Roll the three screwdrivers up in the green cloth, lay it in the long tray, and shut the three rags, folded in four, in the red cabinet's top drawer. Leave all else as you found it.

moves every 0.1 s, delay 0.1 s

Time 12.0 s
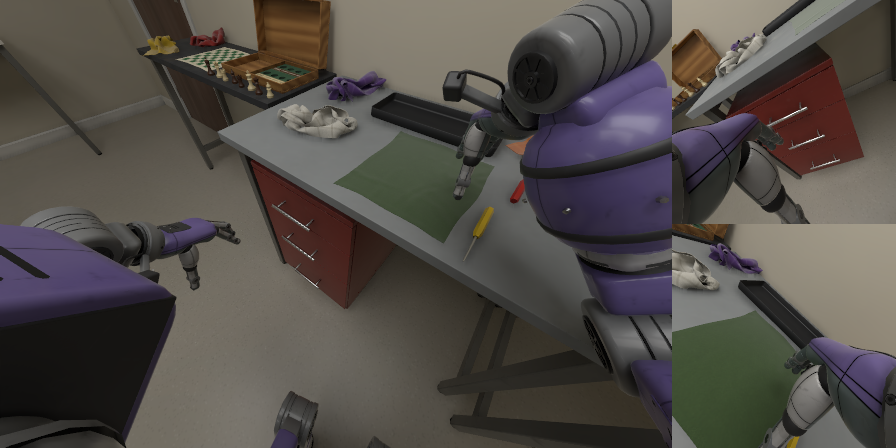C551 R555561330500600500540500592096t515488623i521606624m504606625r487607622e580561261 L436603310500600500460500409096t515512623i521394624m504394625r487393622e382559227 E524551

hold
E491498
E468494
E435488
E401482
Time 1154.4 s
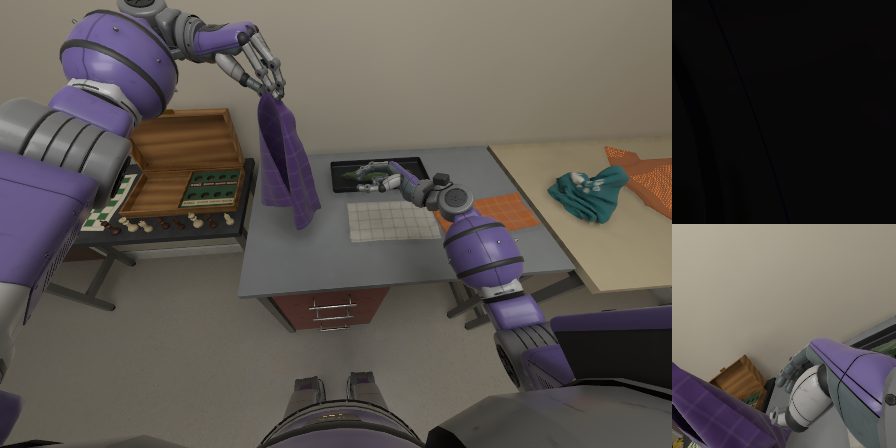C555 R516600354403526501501500600027t515526624i524567625m506567625r490540566e576597256 L472548356564575484427566519000t516461625i522451625m506452625r489457556e425540301 E495555

hold
hold
hold
hold
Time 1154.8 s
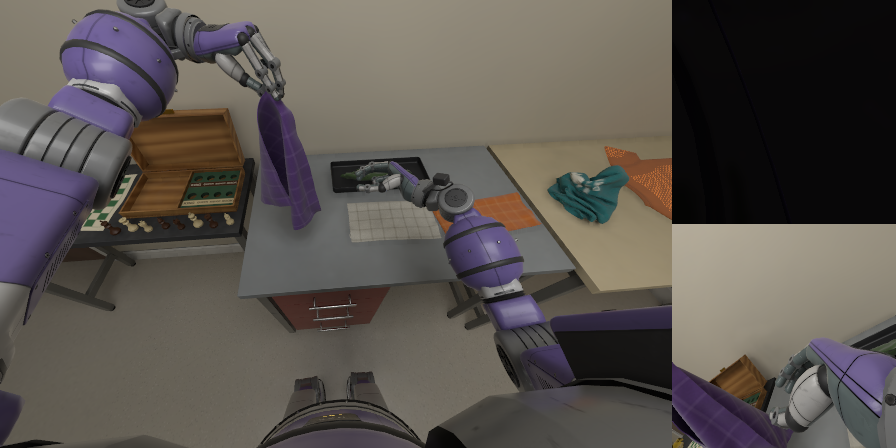C555 R516600354403526501501500600027t515526624i524567625m506567625r490540566e576597256 L472548356564575484427566519000t516461625i522451625m506452625r489457556e425540301 E495555

hold
hold
hold
hold
hold
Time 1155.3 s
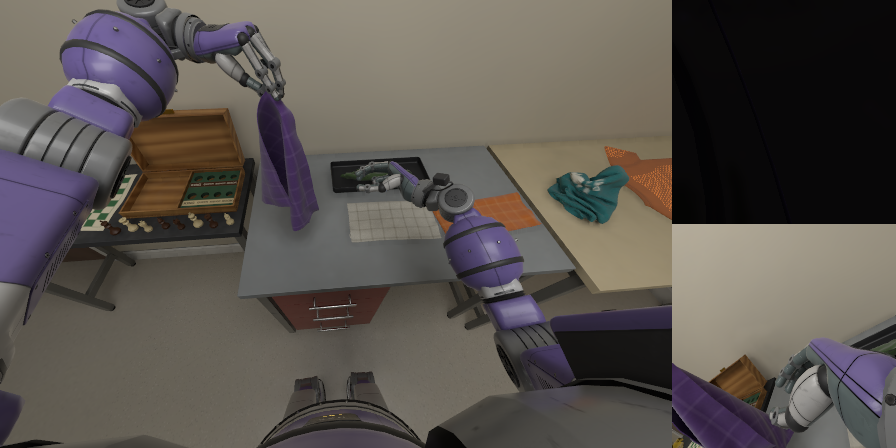C555 R516600354403526501501500600027t515526624i524567625m506567625r490540566e576597256 L472548356564575484427566519000t516461625i522451625m506452625r489457556e425540301 E495555

hold
hold
hold
hold
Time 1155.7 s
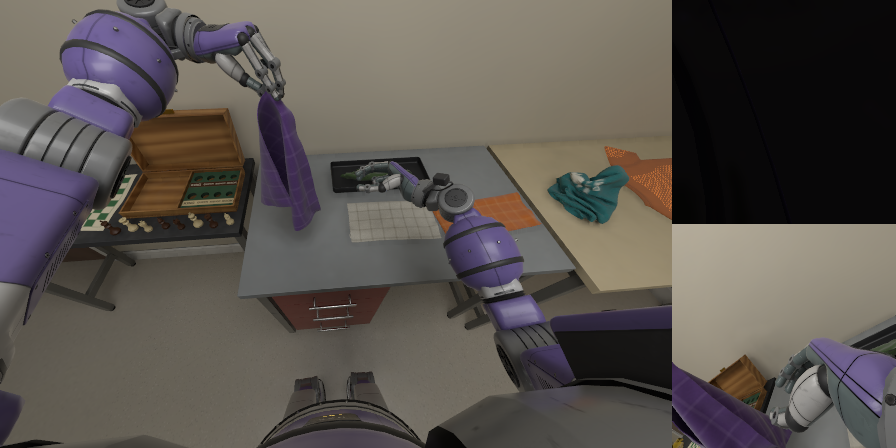C555 R516600354403526501501500600027t515526624i524567625m506567625r490540566e576597256 L472548356564575484427566519000t516461625i522451625m506452625r489457556e425540301 E495555

hold
hold
hold
hold
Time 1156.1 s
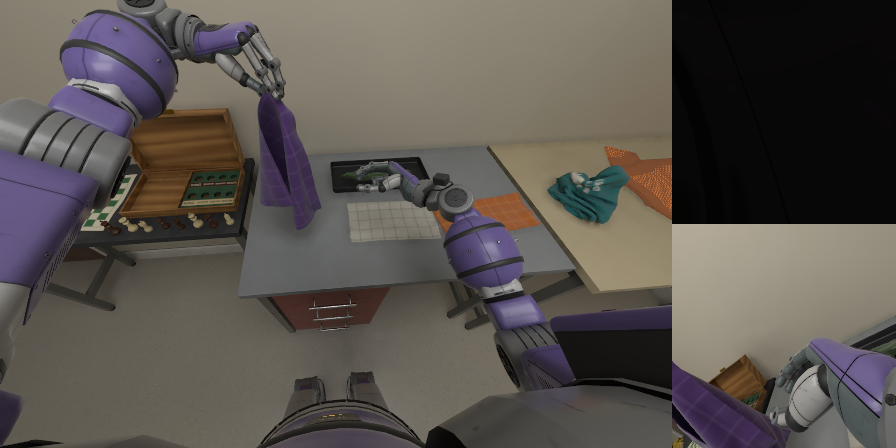C555 R516600354403526501501500600027t515526624i524567625m506567625r490540566e576597256 L472548356564575484427566519000t516461625i522451625m506452625r489457556e425540301 E495555

R493495492500502499500
R485489484500503499500
R479483477500504499500
R475480474500505498500
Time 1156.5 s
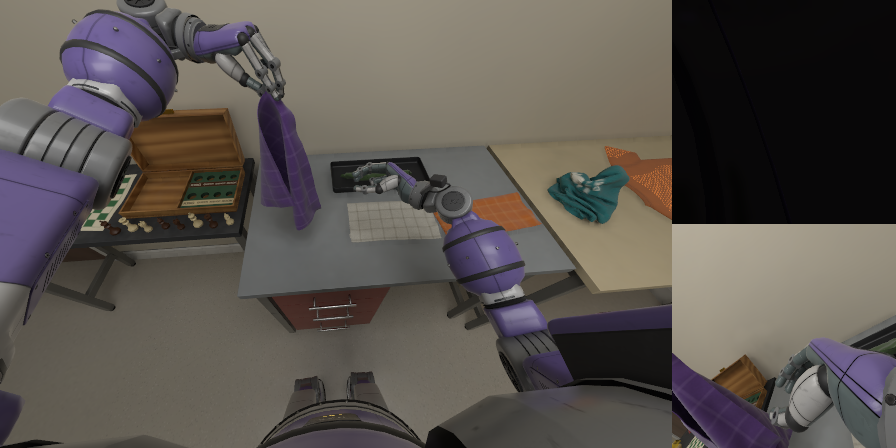C555 R513598351404527504504500600027t515526624i524567625m506567625r490540566e576598253 L472548356564575484427566519000t516461625i522451625m506452625r489457556e425540301 E495555

R473480475500506498500
R474482478500506499500
R475484481500505499500
R476485483500505498500
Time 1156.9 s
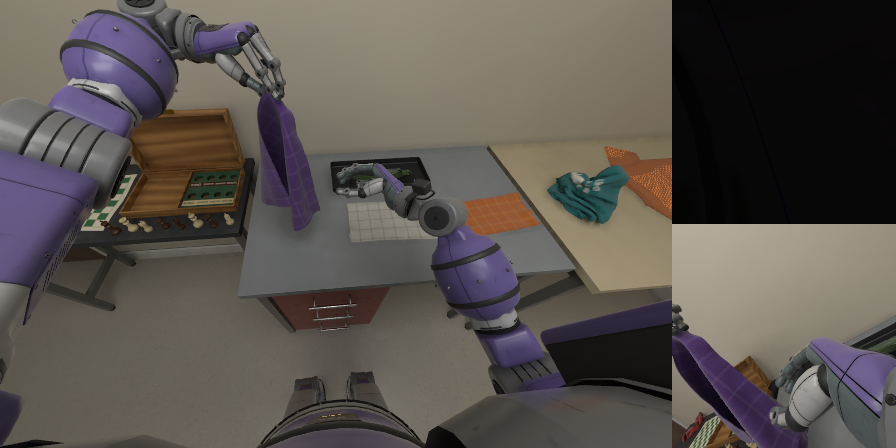C555 R502590341405529512512500599027t515526624i524567625m506567625r490540566e571602245 L472548356564575484427566519000t516461625i522451625m506452625r489457556e425540301 E495555

R476487485499505498500e472507489
R477489487499505498500e478505493
R478492490500505498500e482503495
R479494492500506498500e483503496
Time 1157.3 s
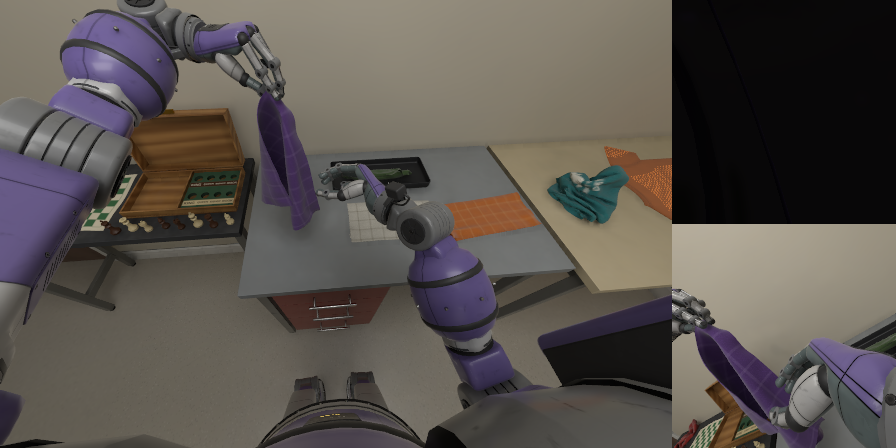C555 R492584335407532519520500598027t515526624i524567625m506567625r490540566e559605240 L472547356564575484427566519000t516461625i522451625m506452625r489457556e425540301 E495555

R480495494500505499500e486502499
R480498496500504499500e488501502
R480500501e492500508
R481501504e497499513
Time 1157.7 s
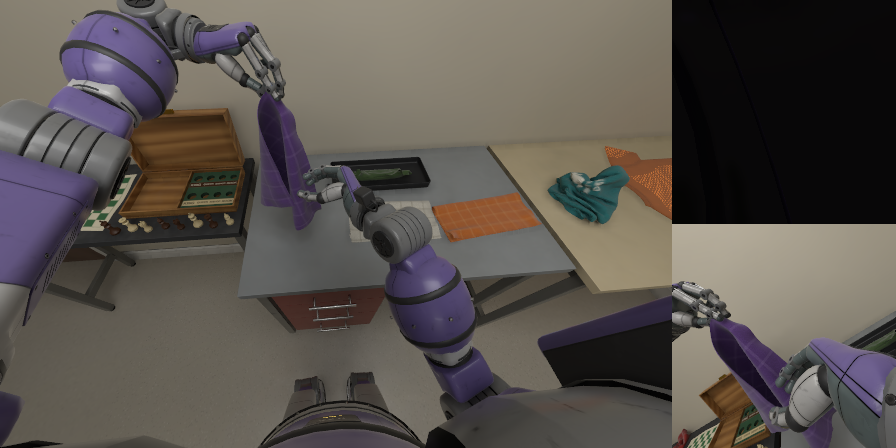C555 R484582332409534526527500596027t515526624i524567625m506567625r490540566e553605239 L472548356564575484427566519000t516461625i522451625m506452625r489457556e424540301 E495555

R483502507e500499516
R484503509e500498517
R486502509e499498516
R488502508e498498514
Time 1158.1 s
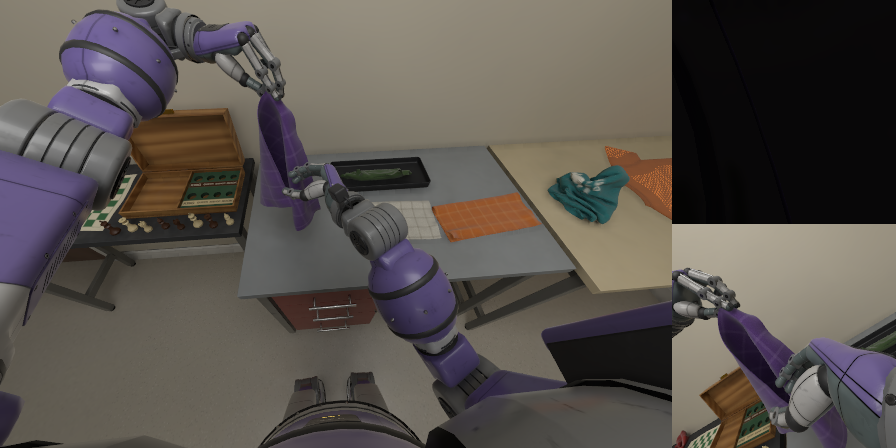C555 R476583335410534526528500596027t515526624i524567625m506567625r490540566e552605245 L472547356564575484427566519000t516461625i522451625m506452625r489457556e424540301 E495555

R489502508e498498513
R491501508e499498513
R492501508e499498512
R492503507e500498511
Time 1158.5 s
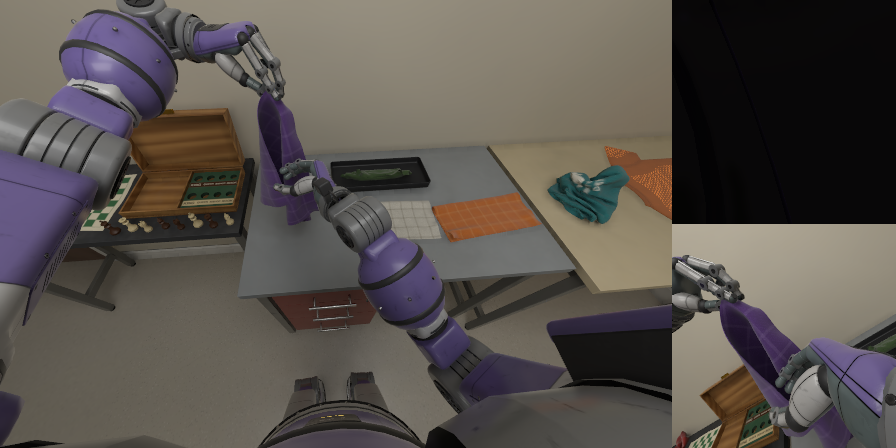C555 R471584338410534526527500596027t515526624i524567625m506567625r490540566e551604251 L472547356564575484427566519000t516461625i522451625m506452625r489457556e424540301 E495555

R491501505500498500500e504496513
R491502502500496501500e509495514
R491503502500494501500e512495515
R491505502500493501500e513494517 L500501500
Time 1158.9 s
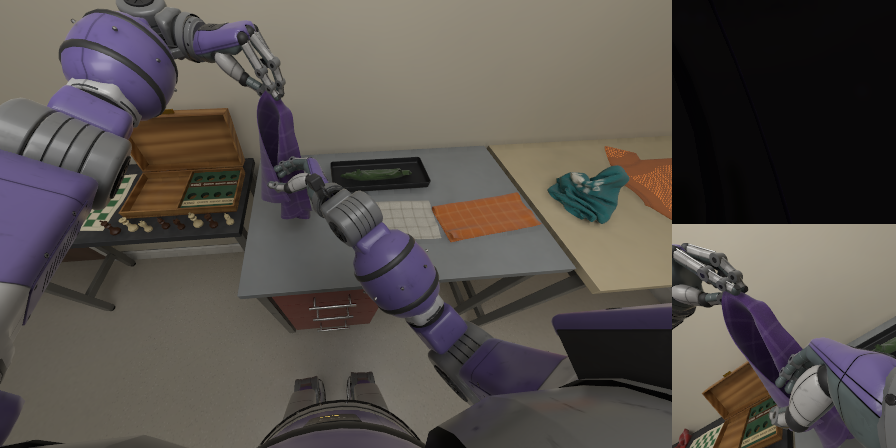C555 R468585340409533523525500597027t515526624i524567625m506567625r490540566e553603257 L472547356564575484427566519000t516461625i522451625m506452625r489457556e425540301 E495555

R491504501500492502500
R491505501500493502500
R492505501500494501500
R494503500500496500500
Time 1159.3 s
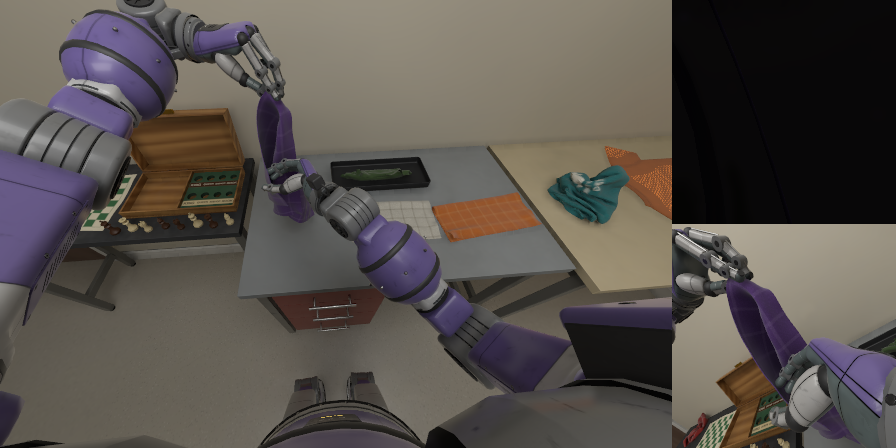C555 R463586341406531514515500599027t515526624i524567625m506567625r490540566e557600263 L472547356564575484427566519000t516461625i522451625m506452625r489457556e424540301 E495555

R497501500500498500500
hold
hold
hold
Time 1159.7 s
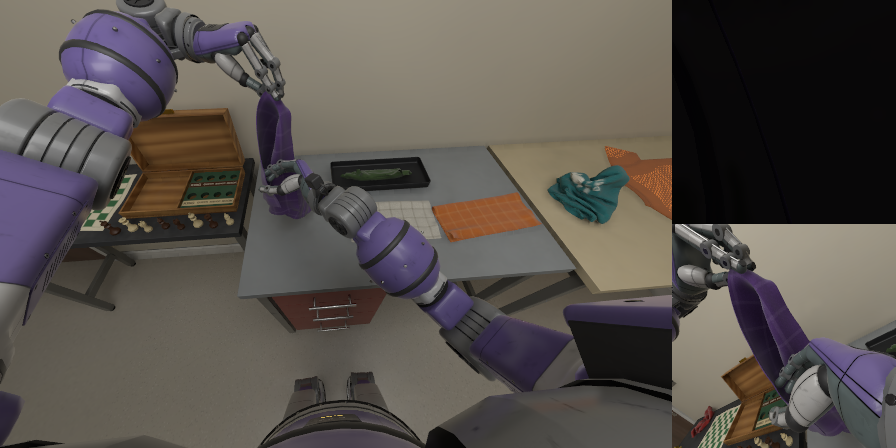C555 R462587341406531510511500599027t515526624i524567625m506567625r490540566e558600265 L472547356564575484427566519000t516461625i522451625m506452625r489457556e424540301 E495555

hold
hold
hold
hold
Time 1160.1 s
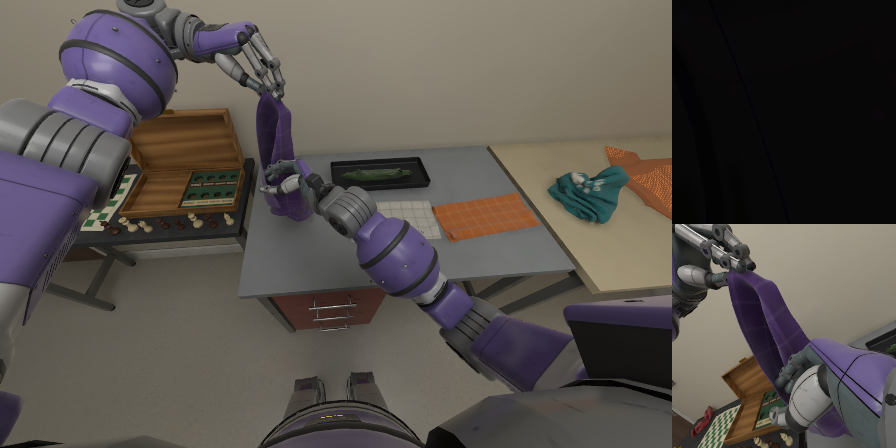C555 R462587341406531510511500599027t515526624i524567625m506567625r490540566e558600265 L472547356564575484427566519000t516461625i522451625m506452625r489457556e424540301 E495555

hold
hold
hold
hold
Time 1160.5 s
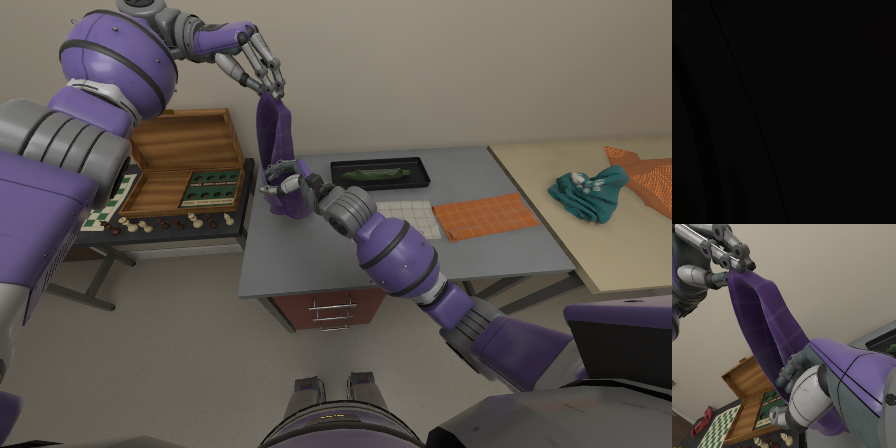C555 R462587341406531510511500599027t515526624i524567625m506567625r490540566e558600265 L472547356564575484427566519000t516461625i522451625m506452625r489457556e424540301 E495555

hold
hold
hold
hold
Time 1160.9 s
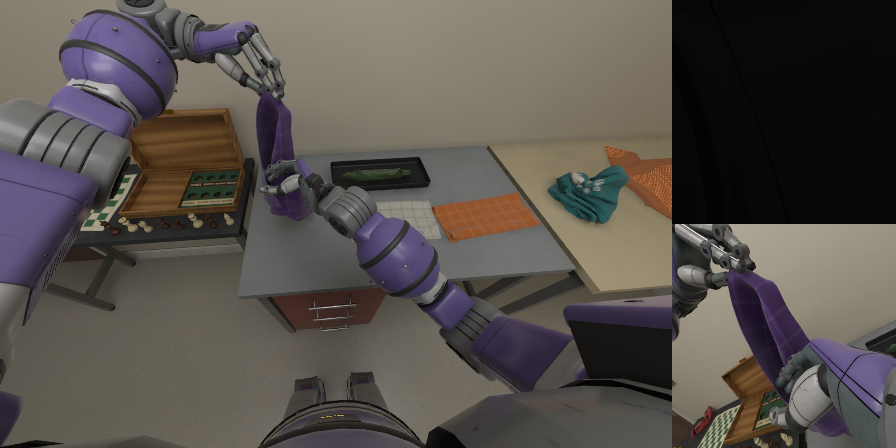C555 R462587341406531510511500599027t515526624i524567625m506567625r490540566e558600265 L472547356564575484427566519000t516461625i522451625m506452625r489457556e424540301 E495555

hold
hold
hold
hold
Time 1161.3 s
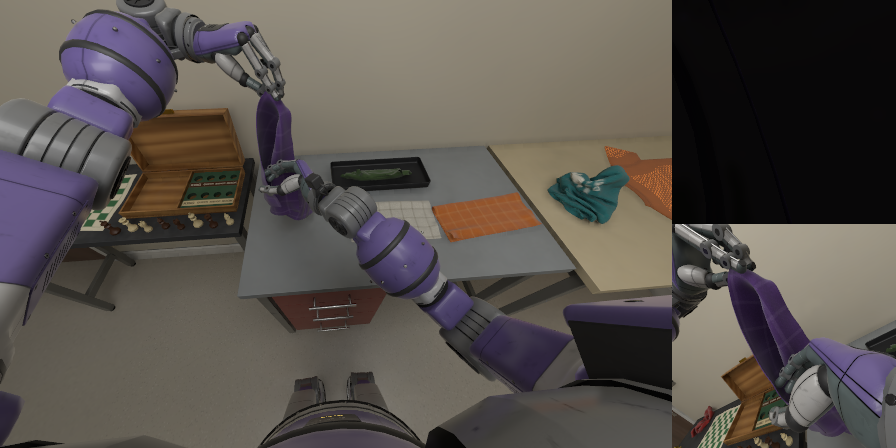C555 R462587341406531510511500599027t515526624i524567625m506567625r490540566e558600265 L472547356564575484427566519000t516461625i522451625m506452625r489457556e424540301 E495555

hold
hold
hold
hold
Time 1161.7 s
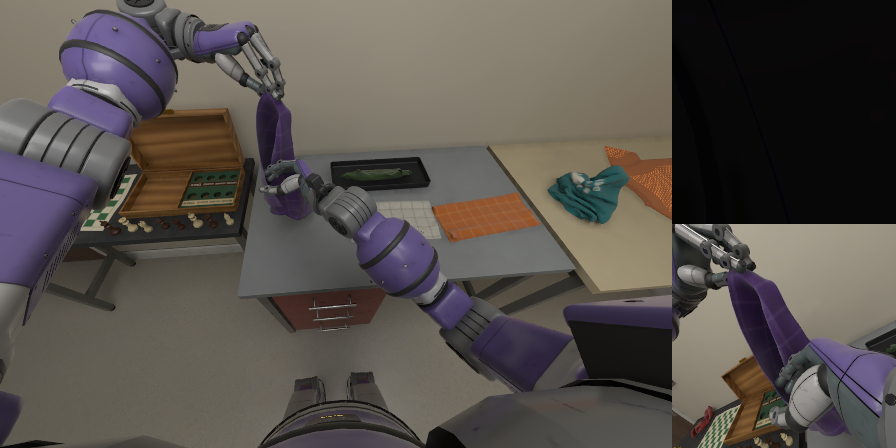C555 R462587341406531510511500599027t515526624i524567625m506567625r490540566e558600265 L472547356564575484427566519000t516461625i522451625m506452625r489457556e424540301 E495555

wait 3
R498503500
R496506499
R495509498
R494511498
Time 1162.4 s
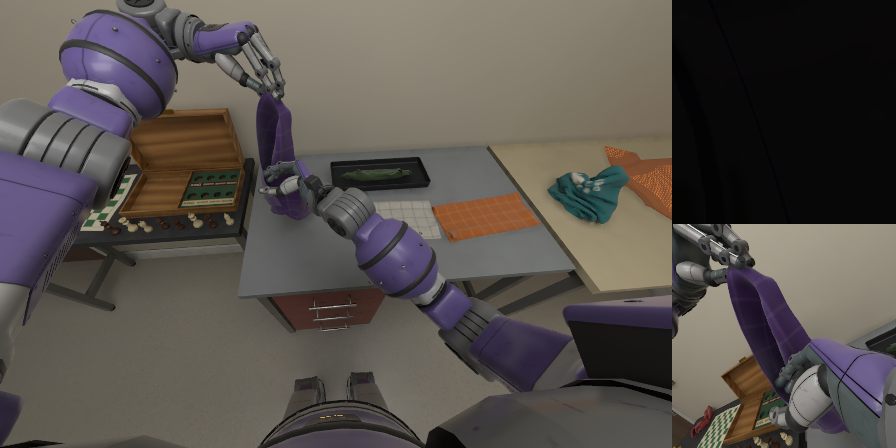C555 R461589340406531510511500599027t515526624i524567625m506567625r490540566e557600264 L472547356564575484427566519000t516461625i522451625m506452625r489457556e424540301 E495555

R494512499
R495512499
R497512499
R499512500500500501500
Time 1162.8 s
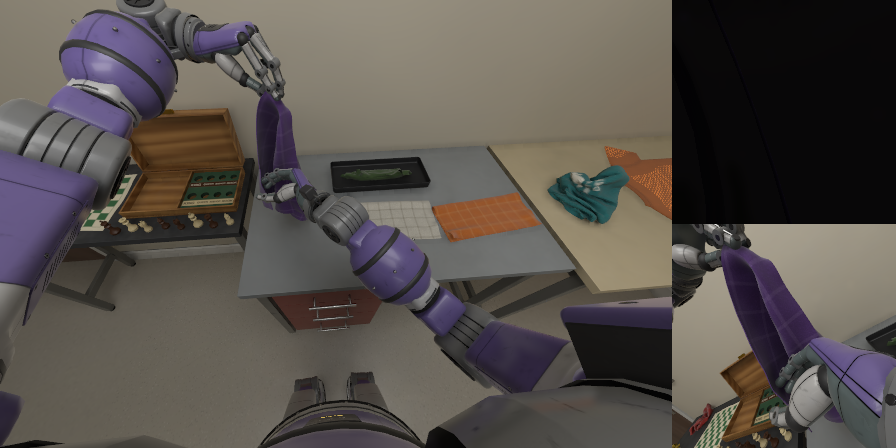C555 R459593340406531510511500599027t515526624i524567625m506567625r490540566e555601262 L472547356564575484427566519000t516461625i522451625m506452625r489457556e424540301 E495555

R499512500501500502500
R500513500501500502500
R500512499500500503500
R501513499500500503500
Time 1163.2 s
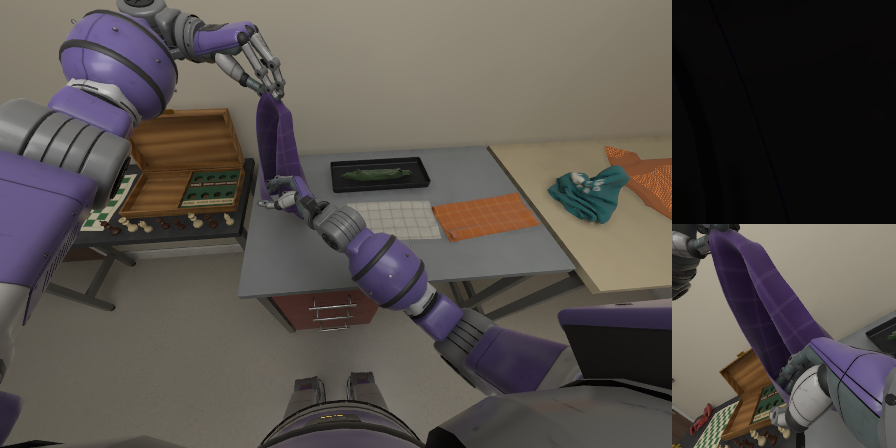C555 R458599340405529510511499599027t515526624i524567625m506567625r490540566e555601260 L472547356564575484427566519000t516461625i522451625m506452625r489457556e424540301 E495555

R501513500500500503500
R500513500500500503500
R500513500500500503500
R500513499500500503500
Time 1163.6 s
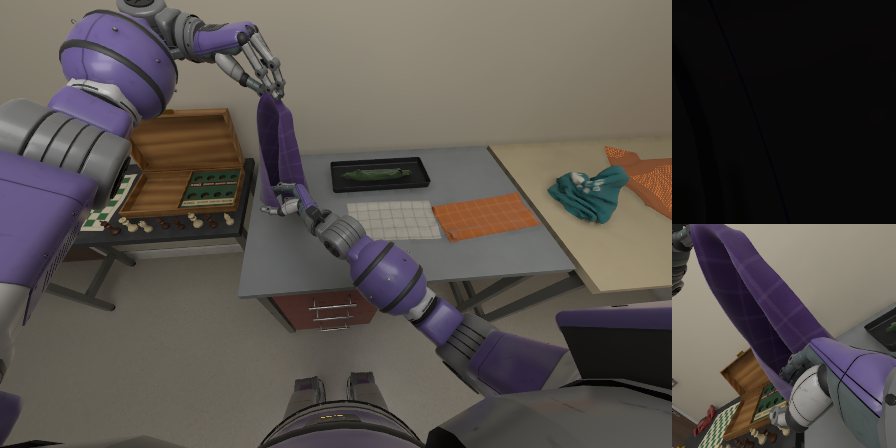C555 R458604340404525510511500599027t515526624i524567625m506567625r490540566e555602258 L472547356564575484427566519000t516461625i522451625m506452625r489457556e424540301 E495555

R500511500500500503500
R500508500
hold
hold
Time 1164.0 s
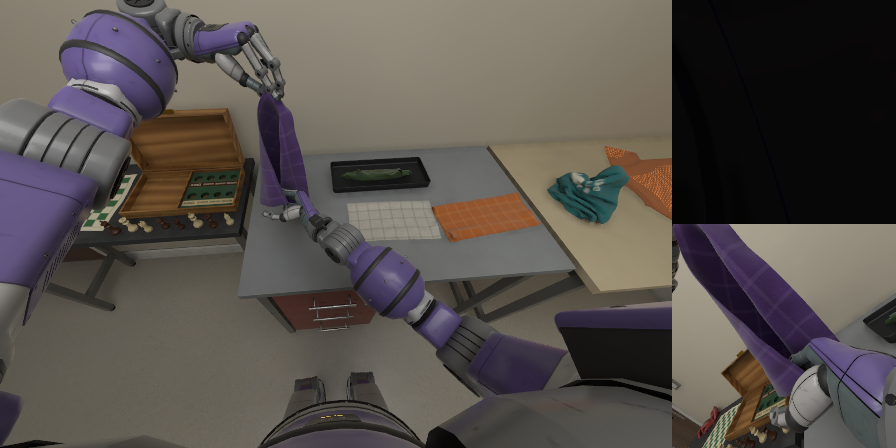C555 R458608340403521510511500599027t515526624i524567625m506567625r490540566e555602258 L472547356564575484427566519000t516461625i522451625m506452625r489457556e424540301 E495555

hold
hold
hold
hold
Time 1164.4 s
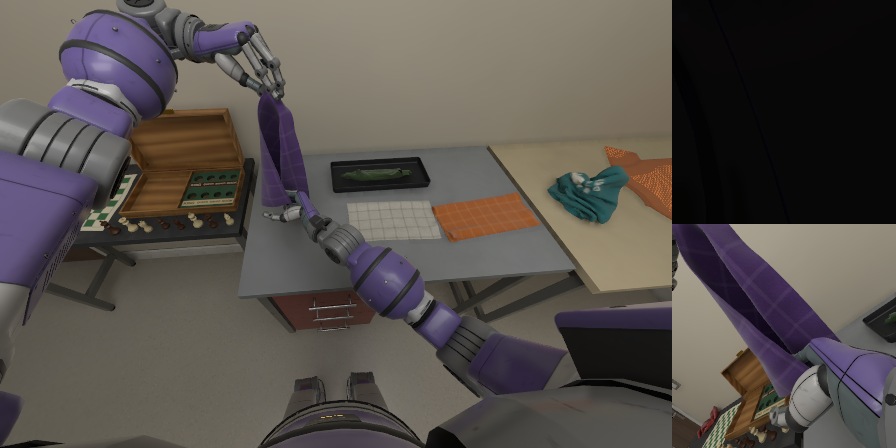C555 R458608340403521510511500599027t515526624i524567625m506567625r490540566e555602258 L472547356564575484427566519000t516461625i522451625m506452625r489457556e424540301 E495555

hold
hold
hold
hold
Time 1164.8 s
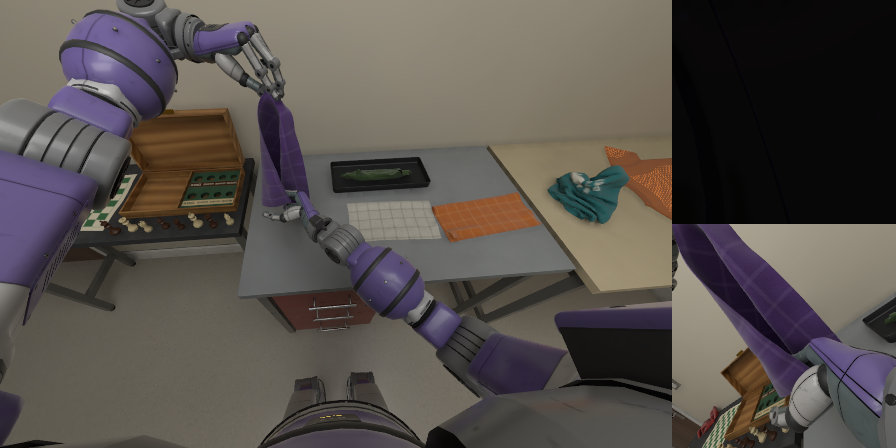C555 R458608340403521510511500599027t515526624i524567625m506567625r490540566e555602258 L472547356564575484427566519000t516461625i522451625m506452625r489457556e424540301 E495555

hold
hold
hold
R503499500
R506498501
